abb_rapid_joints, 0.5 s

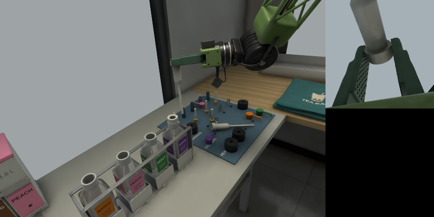R joints -1 30 118 120 70 37, 863 211 335, 57 82 -6, -80 57 18, 32. Torso joints 543. Base. Camera 354 475 500, 81 -34 -49, -45 -89 -13
MoveAbsJ [-1.1,30.4,118.5,120.0,69.5,36.9], vmax, fine, tool0;
g_MoveTo 31.9;
Set_torso [543.1];
Set_base [0.0,0.0,0.0];

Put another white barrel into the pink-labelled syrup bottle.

MoveAbsJ [-7.7,23.7,129.2,146.7,67.2,14.7], vmax, fine, tool0;
g_MoveTo 26.0;
